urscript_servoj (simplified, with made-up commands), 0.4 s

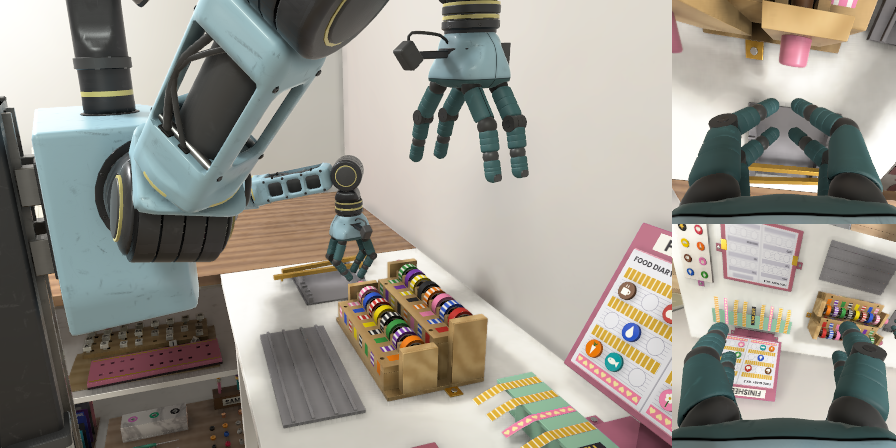R joints -11 133 36 104 -44 95 125, 392 -267 416, 0 0 -100, 0 100 0, 112, tips 19 -66 131, 19 66 131, -19 66 131, -19 -66 131. L joints 46 37 -45 88 56 -100 30, 519 230 74, 2 -2 -100, -100 7 -2, 11, tips 19 15 130, 19 -13 130, -19 -13 130, -19 13 130. Torso joints 709. Base. Camera -14 -734 532, 44 85 -30, 88 -47 -3
right: servoj([-0.1976, 2.3265, 0.6340, 1.8180, -0.7660, 1.6603, 2.1839])
right: rq_move(0)
right: set_thumb([0.019, -0.066, 0.131])
right: set_index([0.019, 0.066, 0.131])
right: set_middle([-0.019, 0.066, 0.131])
right: set_ring([-0.019, -0.066, 0.131])
left: servoj([0.8076, 0.6453, -0.7938, 1.5427, 0.9721, -1.7402, 0.5274])
left: rq_move(229)
left: set_thumb([0.019, 0.015, 0.130])
left: set_index([0.019, -0.013, 0.130])
left: set_middle([-0.019, -0.013, 0.130])
left: set_ring([-0.019, 0.013, 0.130])
set_torso([0.709])
set_base([0.000, 0.000, 0.0000])

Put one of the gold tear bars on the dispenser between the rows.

left: servoj([0.7301, 0.7321, -0.6880, 1.5699, 0.9926, -1.6635, 0.7823])
left: rq_move(203)
left: set_thumb([0.019, 0.020, 0.131])
left: set_index([0.019, -0.020, 0.131])
left: set_middle([-0.019, -0.019, 0.131])
left: set_ring([-0.019, 0.020, 0.131])
set_base([0.000, 0.000, 0.0005])
